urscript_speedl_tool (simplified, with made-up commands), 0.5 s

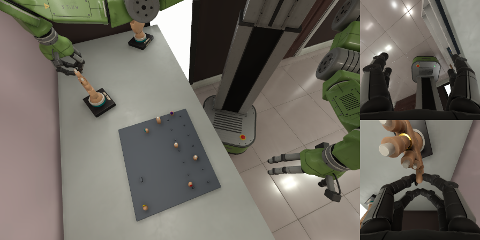R -427 473 502, -6 99 16, -92 1 -39, 8, tips 18 -13 146, 18 11 146, -18 5 145, -18 -5 145. L 360 537 107, 0 100 0, -97 0 24, 126, tips 18 74 147, 18 -74 147, -18 -74 147, -18 74 147. Base. Camera 638, -1 87 48, 100 1 0

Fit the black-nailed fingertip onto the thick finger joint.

right: speedl(in_tool([0.002, -0.001, 0.018, 0.00, 0.00, 0.00]), a=5)
right: rq_move(255)
right: set_thumb([0.000, 0.000, 0.000])
right: set_index([0.000, 0.000, 0.000])
right: set_middle([0.000, 0.000, 0.000])
right: set_ring([0.000, 0.000, 0.000])
left: speedl(in_tool([0.000, 0.000, 0.000, 0.00, 0.00, 0.00]), a=5)
left: rq_move(0)
left: set_thumb([0.000, 0.000, 0.000])
left: set_index([0.000, 0.000, 0.000])
left: set_middle([0.000, 0.000, 0.000])
left: set_ring([0.000, 0.000, 0.000])
set_base([0.000, 0.000, 0.000])
